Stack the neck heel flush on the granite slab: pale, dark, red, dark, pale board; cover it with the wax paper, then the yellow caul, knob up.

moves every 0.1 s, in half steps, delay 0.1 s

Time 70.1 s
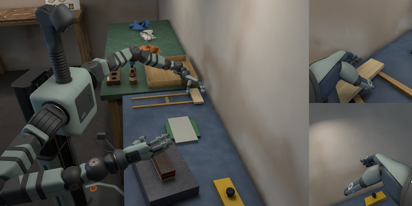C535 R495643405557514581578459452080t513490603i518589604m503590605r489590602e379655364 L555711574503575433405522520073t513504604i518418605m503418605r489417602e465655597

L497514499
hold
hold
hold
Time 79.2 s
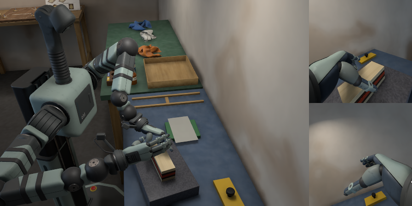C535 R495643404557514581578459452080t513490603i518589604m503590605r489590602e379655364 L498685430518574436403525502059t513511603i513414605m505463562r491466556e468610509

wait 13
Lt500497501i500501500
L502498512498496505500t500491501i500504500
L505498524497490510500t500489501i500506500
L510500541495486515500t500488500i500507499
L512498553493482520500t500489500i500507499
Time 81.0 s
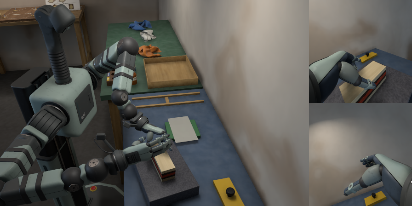C535 R495643404557514581578459452080t513490603i518589604m503590605r489590602e379655364 L499685432517574436402522499048t513503604i513420607m505463562r491466556e468609511

L515498561490478525500t500489500i500507499
L516498563491476527500t500489500i500508500
L516500563491476527500t500489500i500510500
L516500563491476527500t500490500i500511500
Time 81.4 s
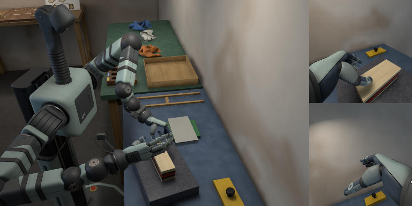C535 R495643404557514581578459452080t513490603i518589604m503590605r489590602e379655364 L502685444515573433402504483030t513489604i513430605m505463562r491466556e472608521

L516500563493478526500t500492500i500511500e519504561
L516498563493478526500t500499500i500504500r500500499
L516500564491476527500t500493498i500509498m500500498r500500498
L516500564490476525500t500499500i500502500m500500501r501500500
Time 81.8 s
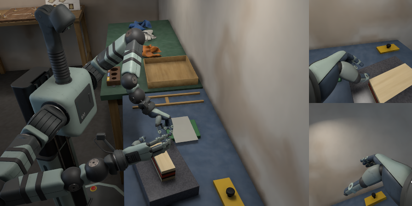C535 R495643404557514581578459452080t513490603i518589604m503590605r489590602e379655364 L506685457512571431407483467015t513480604i513442605m505463562r491466556e475608534

L516500563492478524500i500501500m500500501
L516498563493478526500t500495499i501505499m501500500r500500499
L516498563491476527500t500500501i499500500m500500501r499500500
L516500563491476527500t500498500i500502500m499500500
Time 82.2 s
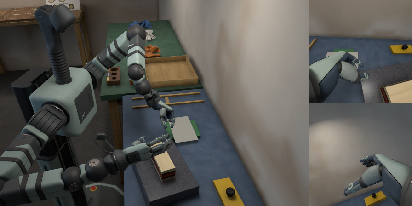C535 R495643404557514581578459452080t513490603i518589604m503590605r489590602e379655364 L510685470510569428420463453010t513477604i513446605m505463562r492466555e476609548

L516500563491476527500t499502501i499497501m499500500r500500501
L516500563491476527500t500501500
L516498563492478524500
L515498561492478524500e494522552
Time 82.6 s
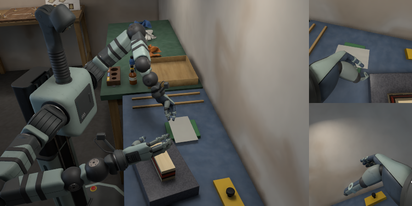C535 R495643404557514581578459452080t513490603i518589604m503590605r489590602e379655364 L513685484510566425439445443010t513477605i513445605m505463562r491466556e474611561

L516500563491476527500
L514502563491476527500
L516500563491478527500
L515500561491478527500
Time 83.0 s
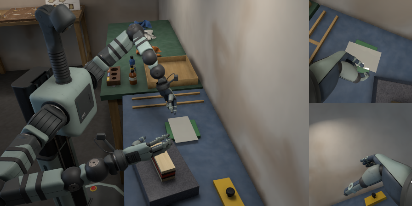C535 R495643404557514581578459452080t513490603i518589604m503590605r489590602e379655364 L517685497510563423461431439011t513477604i513445605m505463562r492466556e472616573

L514502559493476526500
L511506556493476526500
L509512552491476527500
L510516548490478525500
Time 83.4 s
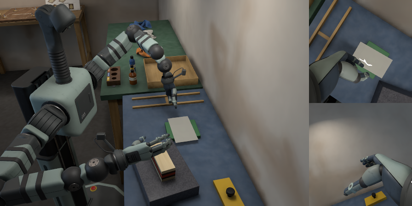C535 R495643404557514581578459452080t513490603i518589604m503590605r489590602e379655364 L520685509511560421487422439011t513477604i513445605m505463562r492466556e470619580

L509528550493482520500
L508540553495486515500
L504560550497492510500
L503572542
